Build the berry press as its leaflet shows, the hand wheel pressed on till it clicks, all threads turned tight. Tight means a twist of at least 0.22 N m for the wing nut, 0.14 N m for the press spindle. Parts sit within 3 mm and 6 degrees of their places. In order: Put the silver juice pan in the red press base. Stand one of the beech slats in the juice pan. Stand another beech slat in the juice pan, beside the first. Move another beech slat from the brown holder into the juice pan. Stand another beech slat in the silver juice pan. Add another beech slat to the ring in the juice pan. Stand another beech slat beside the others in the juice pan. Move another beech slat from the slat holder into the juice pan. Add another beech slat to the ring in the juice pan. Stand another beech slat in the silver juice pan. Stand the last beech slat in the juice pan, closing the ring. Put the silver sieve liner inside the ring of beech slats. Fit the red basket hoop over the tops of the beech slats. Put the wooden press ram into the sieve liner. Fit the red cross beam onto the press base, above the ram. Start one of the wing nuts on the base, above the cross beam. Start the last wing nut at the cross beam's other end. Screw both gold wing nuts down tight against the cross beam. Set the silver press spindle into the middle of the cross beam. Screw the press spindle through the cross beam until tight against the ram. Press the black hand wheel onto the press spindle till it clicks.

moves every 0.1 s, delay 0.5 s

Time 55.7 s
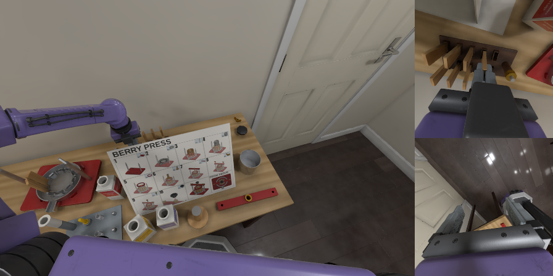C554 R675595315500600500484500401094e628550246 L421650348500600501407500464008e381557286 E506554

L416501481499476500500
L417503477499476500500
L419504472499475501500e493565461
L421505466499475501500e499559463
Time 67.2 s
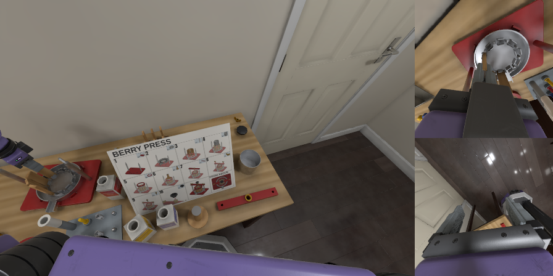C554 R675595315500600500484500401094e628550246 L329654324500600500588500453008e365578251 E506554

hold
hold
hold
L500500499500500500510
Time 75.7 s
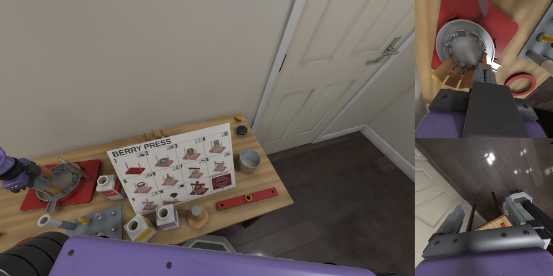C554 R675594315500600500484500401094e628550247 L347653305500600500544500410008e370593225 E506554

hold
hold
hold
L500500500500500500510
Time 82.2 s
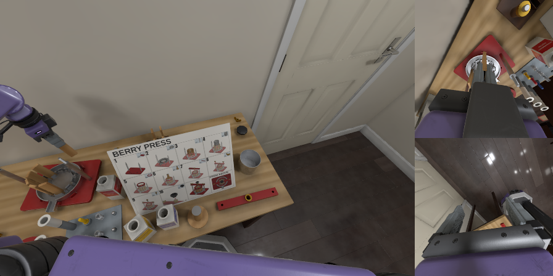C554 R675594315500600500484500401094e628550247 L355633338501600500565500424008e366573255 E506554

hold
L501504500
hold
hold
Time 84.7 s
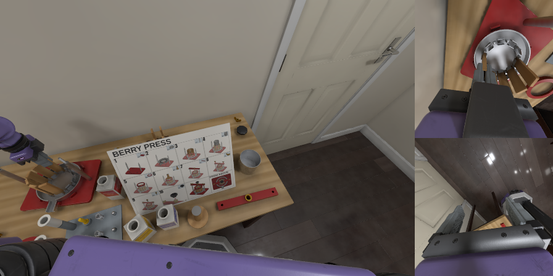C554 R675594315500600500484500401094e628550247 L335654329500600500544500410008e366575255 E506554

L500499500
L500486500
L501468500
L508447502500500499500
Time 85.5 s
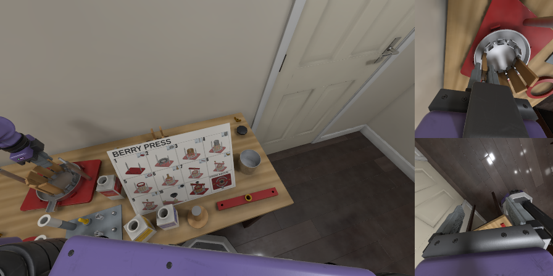C554 R675594315500600500484500401094e628550246 L335653329500600500544500410017e366575255 E506554

L579500520499530500500
L582512520499537500500
L582517520500542500511
L582518520500544499500
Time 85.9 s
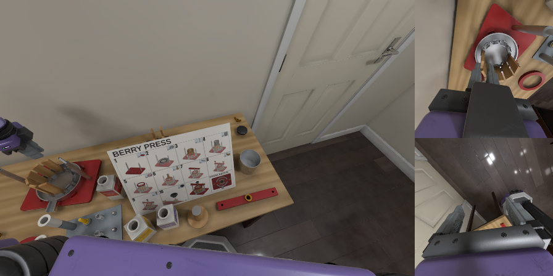C554 R675594315500600500484500401094e628550247 L340635331501600501543500410017e365575251 E506554

L582519520500546499500
L583519520499546499500e510494541
L583519519499546499500e514495545
L583518520500546499500e519498549
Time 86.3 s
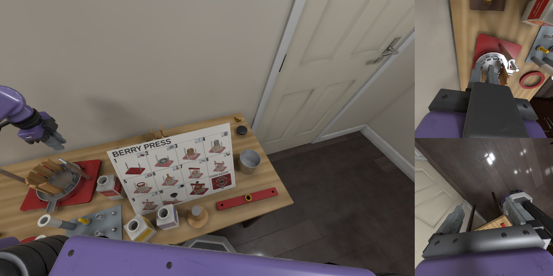C554 R675594315500600500484500401094e628550246 L365632337499600500515500401017e365574253 E506554

L582518520500545499500e524499551
L582518519500542499500
L580518519500539499500
L570516516501532499500
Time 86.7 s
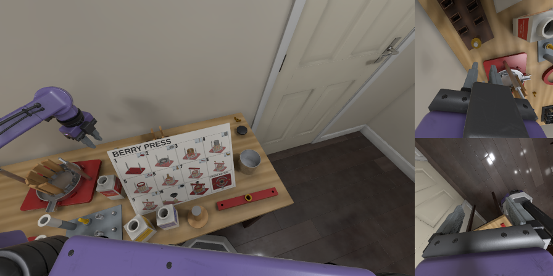C554 R675594315500600500484500401094e628550247 L391637344499600500465500406028e368571264 E506554

L556513513501525499500
L536508508501515499500
L518504504500508499500
hold
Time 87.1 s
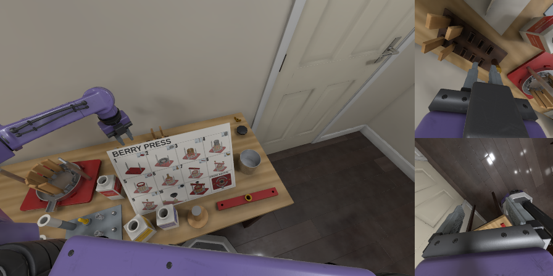C554 R675594315500600500484500401094e628550247 L418643350499600499424499435028e375570281 E506554

hold
hold
hold
L501510499e500507501
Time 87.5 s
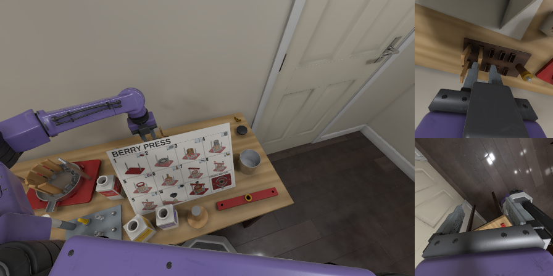C554 R675594315500600500484500401094e627550246 L438647355500600500407500462028e385571293 E506554

L501520499501500500500
L500527499
L500525500
L499517500
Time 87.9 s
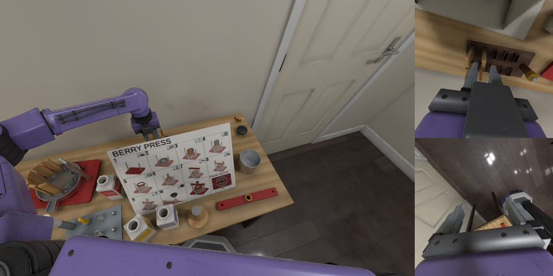C554 R675594315500600500484500401094e628550247 L440648355500600500406500465028e386571295 E506554

L500509500500500500472
hold
hold
hold
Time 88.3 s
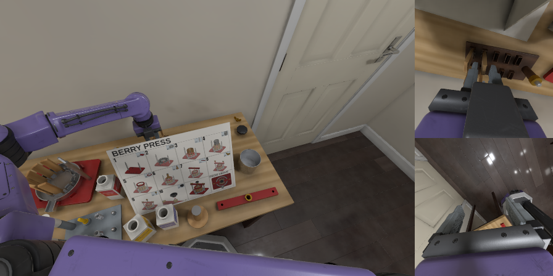C554 R675594315500600500484500401094e628550247 L440653355500600500406500465028e386573295 E506554

L500497499
L499483499
L497464500500499500500
L490444500500490500500e489482489
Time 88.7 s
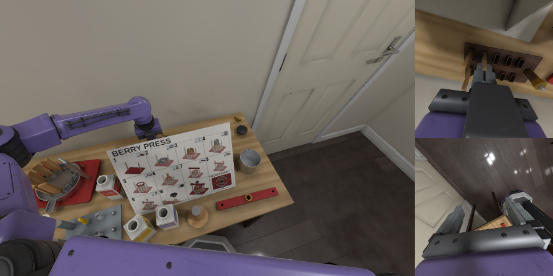C554 R675594315500600500484500401094e627550247 L440656355500600500406500465008e387574296 E506554

L480434498500479500500
L461437497500468500500
L443448497499462500500
L428467496499458500500
L421484496499456500500e476502462
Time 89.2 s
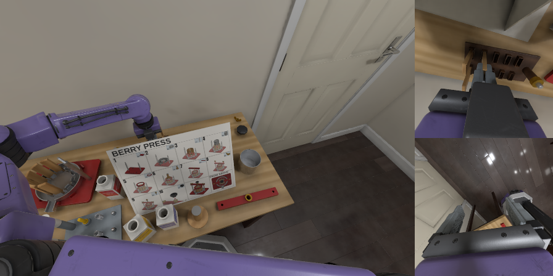C554 R675594315500600500484500401094e628550246 L439652355500600501407500464008e386572294 E506554

L417499494499454501500e479508464
L416507493499453501500
L416510492499452501500
L417512489500452500500
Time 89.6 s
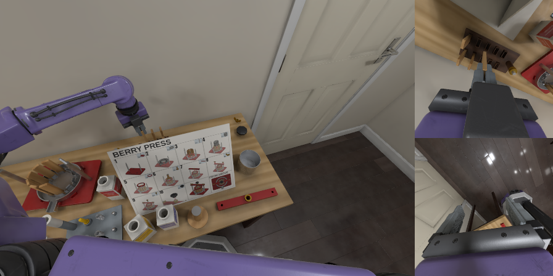C554 R675595315499600500484500401094e628550246 L429633355500600501421501439008e379567287 E506554

L418513485500451500500
L419514480500452501500
L423515471500452501500
L429516461500454501500
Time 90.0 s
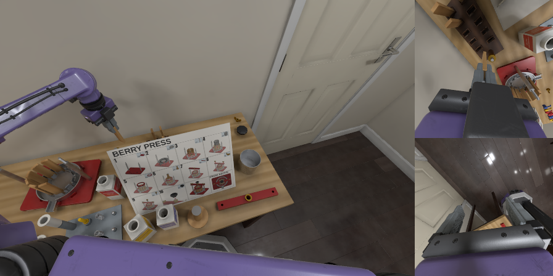C554 R675594315500600500484500401094e628550247 L403629353500600500461500408008e372567275 E506554

L445515447500455501500
L463515434500457500500e493518436
L481516425500459500500e498519428
L491518425499463500500e503514430
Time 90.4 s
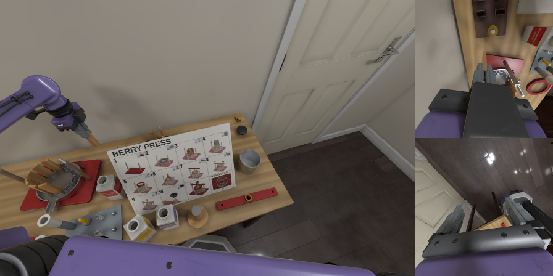C554 R675594315500600500484500401094e628550247 L376633349501600500516500401008e368570266 E506554

L498522441499472500500
L500525462499482500500
L501520482499491500500
hold
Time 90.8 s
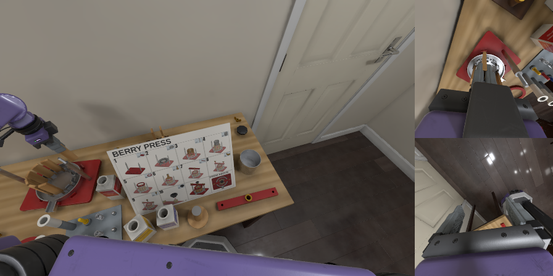C554 R675594315500600500484500401094e628550246 L356638333500600501563500423008e365576250 E506554

hold
hold
hold
hold
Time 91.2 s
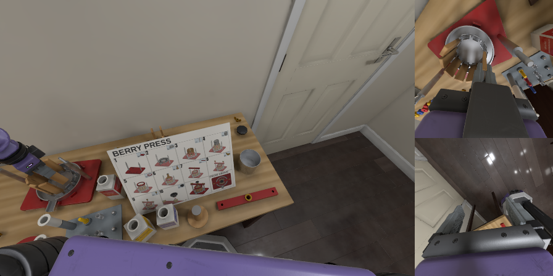C554 R675594315500600500484500401094e628550247 L353645313500600500587500450008e366580231 E506554

L500501500
L500502500500499499500
L500504499
L500505499
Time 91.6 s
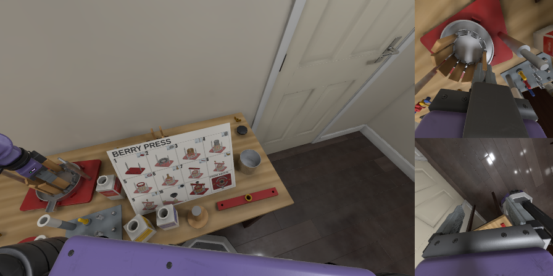C554 R675594315500600500484500401094e628550246 L353648311500600500588500453008e367580229 E506554

L500507500
L500507500
L500507500
L500507500
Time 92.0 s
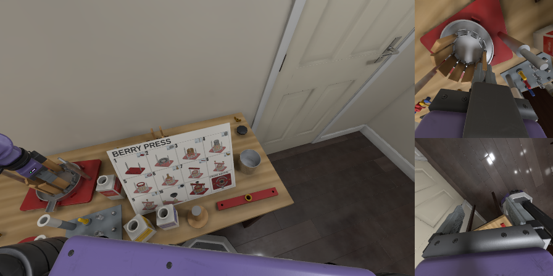C554 R675594315500600500484500401094e628550247 L353648311500600500588500453008e367580229 E506554

L500508499
L500508500
L500506500
hold
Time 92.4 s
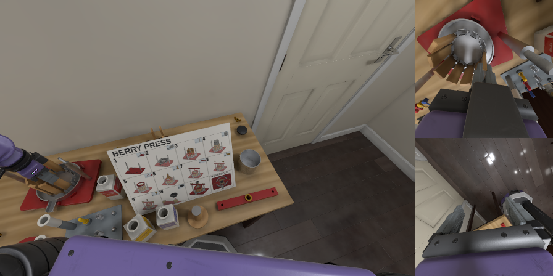C554 R675594315500600500484500401094e628550247 L353650311501600500589499454008e367580229 E506554

hold
hold
hold
hold
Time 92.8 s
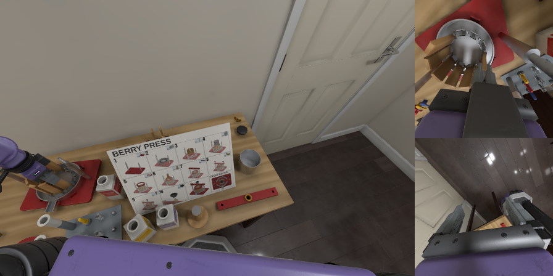C554 R675594315500600500484500401094e628550247 L353653311501600500589499454008e367580230 E506554

hold
hold
hold
hold
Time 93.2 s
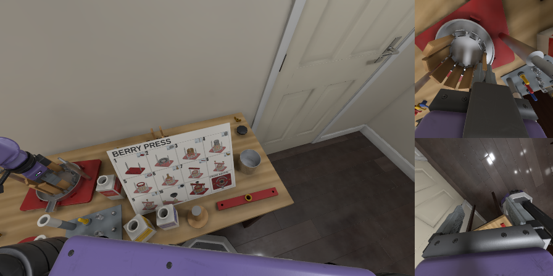C554 R675594315500600500484500401094e628550247 L353654311501600500589499454008e366580230 E506554

L500500500500500500510
L500500500500500500509
hold
hold
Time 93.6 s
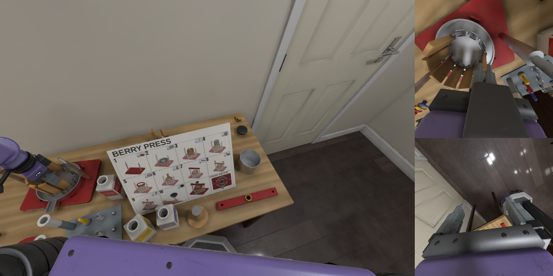C554 R675594315500600500484500401094e628550247 L353654311501600500589499454008e366580230 E506554

L500492500
L500476500
L501456501500498500500
L503438502500495500500
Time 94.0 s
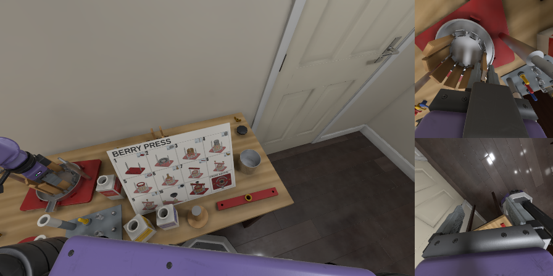C554 R675594315500600500484500401094e628550247 L353654311501600500589499454017e366580230 E506554

L509429506500492500500
L517427512500489500500
L530439522500487500500
L544460533500485500500
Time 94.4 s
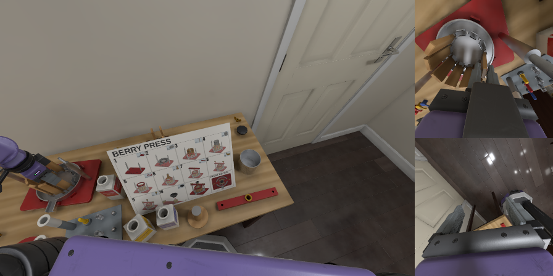C554 R675594315500600500484500401094e628550247 L353651311501600500589499454017e367580230 E506554

L555485541499484500500
L561506545499483500500
L562519546500483500511
L562525545500482500500
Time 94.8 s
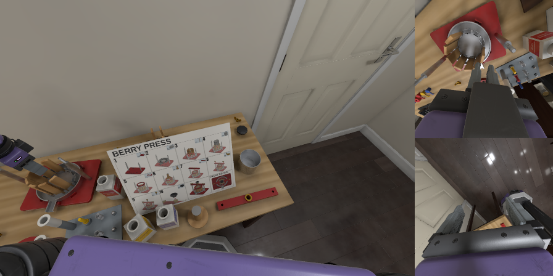C554 R675594315500600500484500401094e628550247 L355630312500600500592500461017e366577229 E506554

L561527545501482500500
L561527545500482500500
L561527545501483500500
L562527545501483499500
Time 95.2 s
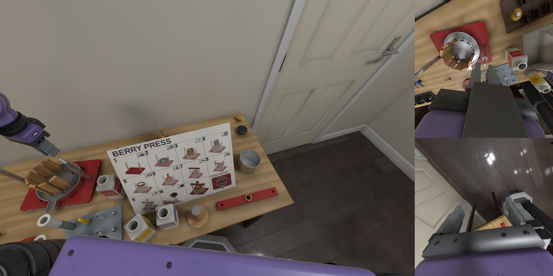C554 R675594315500600500484500401094e628550247 L371621324500600500597500477017e365573241 E506554

L562527545501483500500
L561526545501483500500
L560526545501484500500
L559526544501485500500
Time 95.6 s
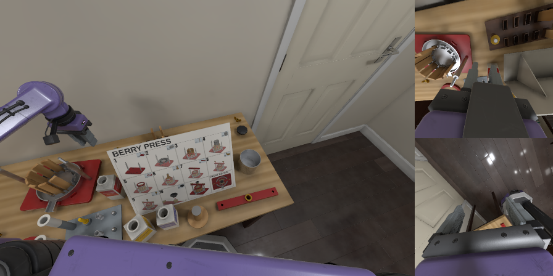C554 R675594315500600500484500401094e628550247 L391629339499600500600501498028e367572259 E506554

L554523540501488500500
L544519533501491500500e537509537
L530513523501494499500
L515507512
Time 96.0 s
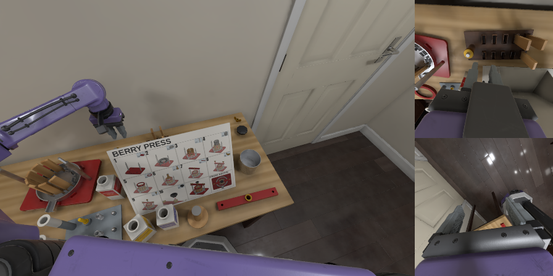C554 R675594315500600500484500401094e628550247 L412638354500600499598501517028e375572280 E506554

hold
L500500501501499500500
hold
hold
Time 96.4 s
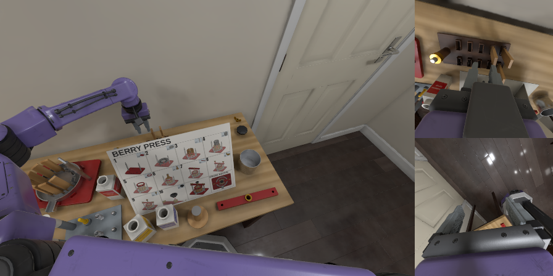C554 R675594315500600500484500401094e628550246 L430646367499600499595501532028e388573297 E506554

hold
L500510501
L499520501
L499526501
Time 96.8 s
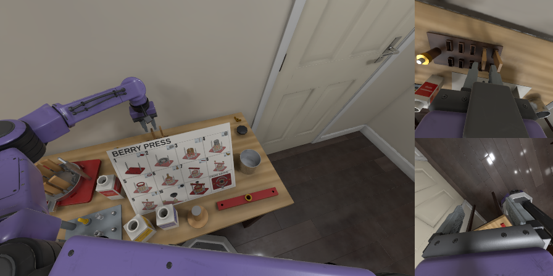C554 R675594315500600500484500401094e628550247 L434647370500600499594500535028e392575300 E506554

L499524501
L500516501
L500509500501500500472
L500503500
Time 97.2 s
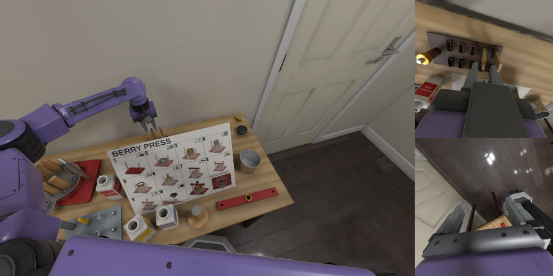C554 R675594315500600500484500401094e627550247 L434648370500600500594500535028e392575300 E506554

hold
hold
L500498500
L499483500
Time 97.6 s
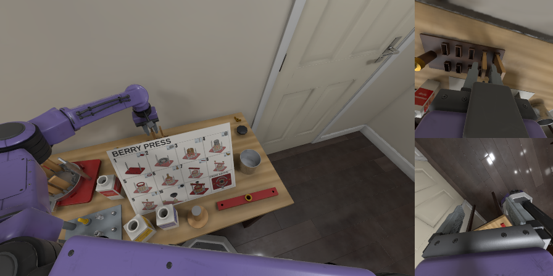C554 R675594315500600500484500401094e628550246 L434656370500600499594500535028e393578301 E506554

L498463499e494488497
L493441497500495500500e488479492
L486429493499489500500e484475486
L470432486499483500500e476475477
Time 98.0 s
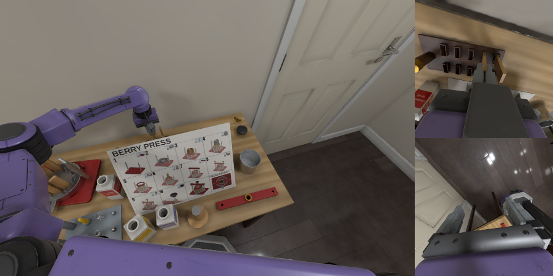C554 R675594315500600500484500401094e628550247 L434656371500600501594500535008e393578301 E506554

L453443479499480500500e470480469
L437467472499478500500e464491459
L428487468499477500500
L423504465499476500500
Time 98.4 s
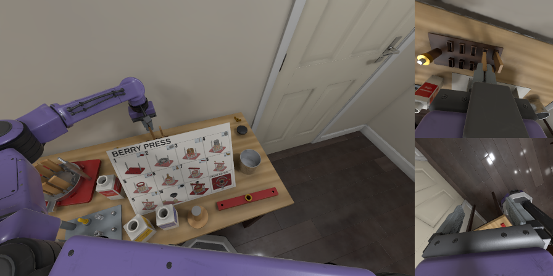C554 R675594315500600500484500401094e628550246 L433644370500600501593500538008e391575299 E506554

L422510465499476500500
L422512465500475500500
L423513465500475500500
L422513465500475501500
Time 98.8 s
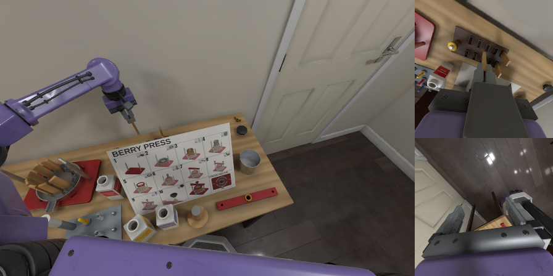C554 R675594315499600500484500401094e627550247 L417627363500600501582500557008e382568290 E506554

L422513464499476501500
L422513465499477501500
L424514465499478500500
L426520467500479500500
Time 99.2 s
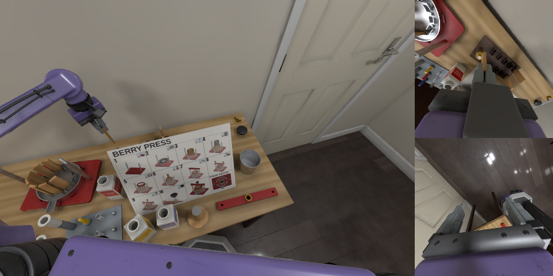C554 R675594315500600500484500401094e628550247 L392630352500600500563499578008e371570273 E506554

L432526469500481500500
L450532477500486501500
L470534486500490501500
L487525495
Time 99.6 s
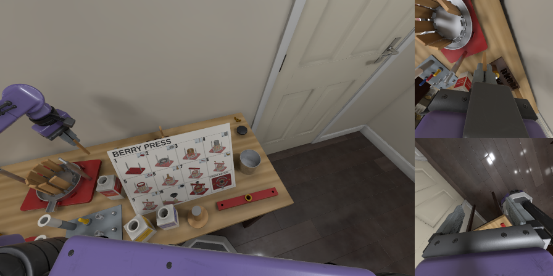C554 R675594315500600500484500401094e628550247 L366635341500600500540500592008e366573258 E506554

hold
hold
hold
L500500499
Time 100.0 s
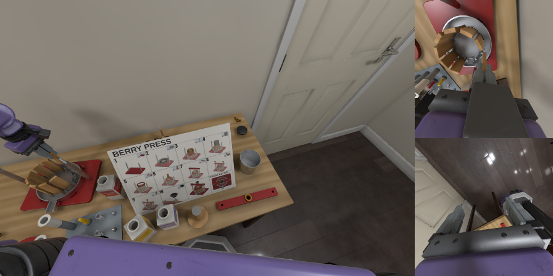C554 R675594315500600500484500401094e628550247 L345643331501600500520500598008e365575251 E506554

hold
hold
L501500500
L501501500
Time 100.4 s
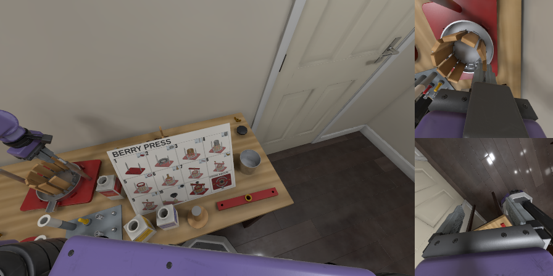C554 R675595315500600500484500401094e628550246 L343648330500600500517500599008e365575252 E506554

L502503501
L501505501
L501506501
L500507500
L500507499
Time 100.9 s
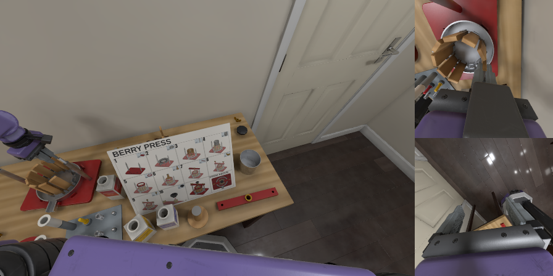C554 R675594315500600500484500401094e628550246 L343648330500600500517500599008e365575251 E506554

L500508499
L500508499
L500508500
L500507500500500499500
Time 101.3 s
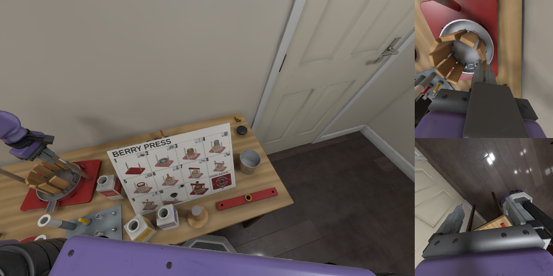C554 R675594315500600500484500401094e628550247 L344650331500600500517500599008e365575252 E506554

L500505500
hold
hold
hold
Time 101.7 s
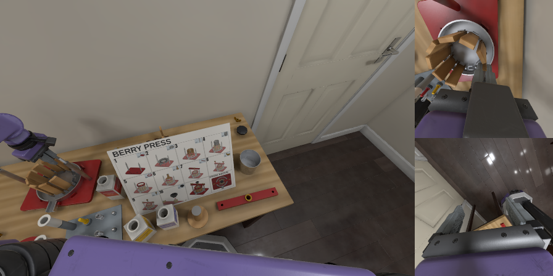C554 R675594315500600500484500401094e628550247 L344652330500600500517500599008e365575253 E506554

hold
hold
L500500500500500500510
L500500500500500500509
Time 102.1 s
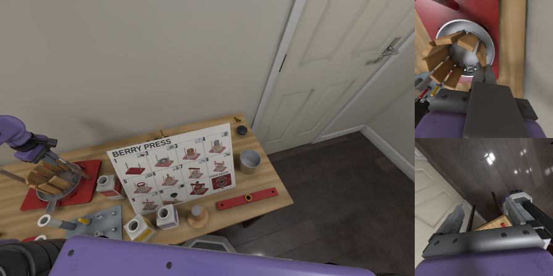C554 R675594315500600500484500401094e628550246 L344654330501600500517500599008e366575253 E506554

hold
hold
L500493500
L501476500
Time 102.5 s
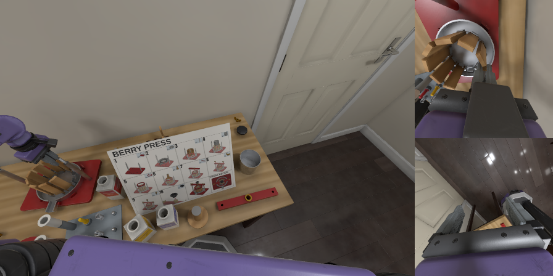C554 R675594315500600500484500401094e628550247 L344654330500600500517500599008e366575253 E506554

L505457502
L515439504
L529437508500502500500
L549448513500506500500
